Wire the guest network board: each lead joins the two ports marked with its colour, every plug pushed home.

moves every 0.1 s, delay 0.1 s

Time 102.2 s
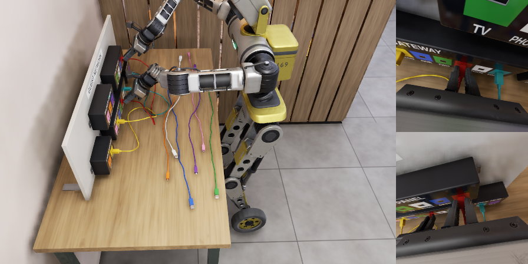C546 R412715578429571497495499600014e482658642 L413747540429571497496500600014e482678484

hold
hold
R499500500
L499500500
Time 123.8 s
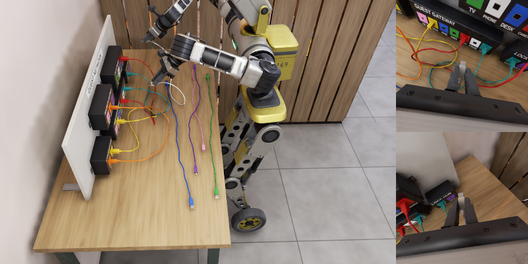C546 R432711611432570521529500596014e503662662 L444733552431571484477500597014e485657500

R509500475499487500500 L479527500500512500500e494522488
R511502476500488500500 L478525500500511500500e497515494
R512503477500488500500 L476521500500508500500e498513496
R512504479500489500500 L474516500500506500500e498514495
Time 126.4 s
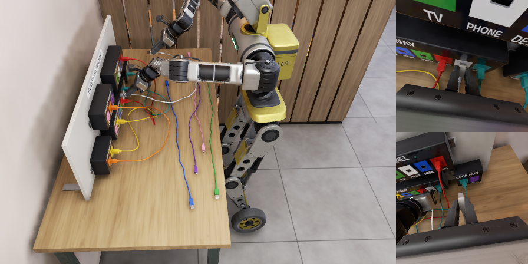C546 R443715592429571497496500600014e501662661 L413747552429571497496500600014e482674497

L484499496500499503500
L484499496500499503500
L485499496
hold
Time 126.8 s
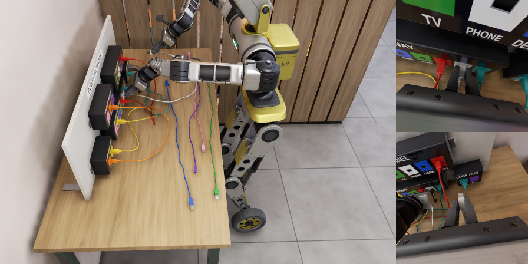C546 R443715592429570497496500600014e501662661 L413747552429571497496500600014e482675497

L490499497500500502500
L495500499500500501500
L498500500
L499500500
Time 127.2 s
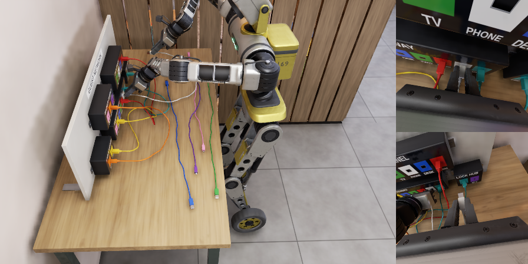C546 R442715592429571497496500600014e501662661 L413747552429571497496500600014e482675497

L499500500500500500500
hold
hold
R496497501500499500500 L499500500500500500512
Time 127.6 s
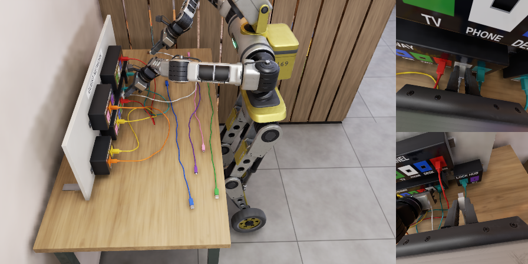C546 R442715592429571497495500600014e501662661 L413747552429571497496500600015e482674497

R492493501500498500500
R489489500500498500500 L500500500
R487487499500498500500 L502499500
R486486497500498500500 L504497500
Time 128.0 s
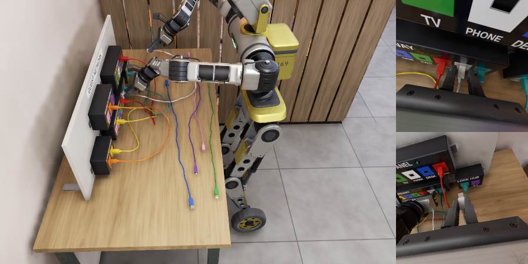C546 R437710592430571495493500600014e501661661 L413746552429571497496500600026e482674497

R485485495500497500500 L508494500
R485486493500497500500 L515488500
R485487490500498500500 L522485501500499500500
R487489485500498500500 L534490500500497501500
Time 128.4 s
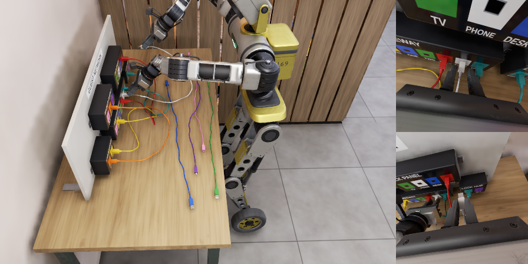C546 R431705589430571493489500599014e498658658 L419742552429571497496500600026e482669494

R489492481 L546498499500496501500
R492496477 L553504499501493501500
R496501472499500499500e481487477 L554506498501490501500
R501507466499501500500e477489471 L555508499500488500500
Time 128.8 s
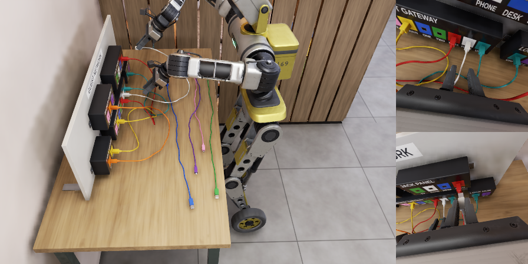C546 R428703578431571491488500599014e490653650 L440742552429570491486498599026e482667495

R505512461500503500500 L556507499500485500500
R507518458500503500500 L555506498500483500500
R507521459500503501500 L552505495499482499500
R503521465500503501500 L547504490499481499500
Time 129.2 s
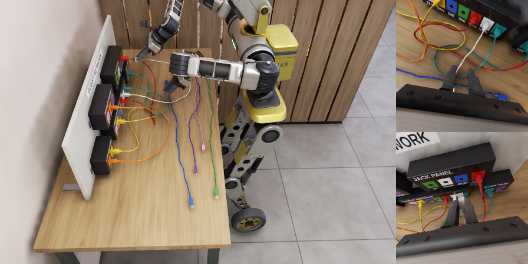C546 R431710561430571495493500600014e478652633 L464745551433570474463499593026e483672504

R497519473500503501500 L542503484500481499500
R484512485 L535502479500482499500
R473504495 L529502475499483499500
R475500500 L522502476499485499500
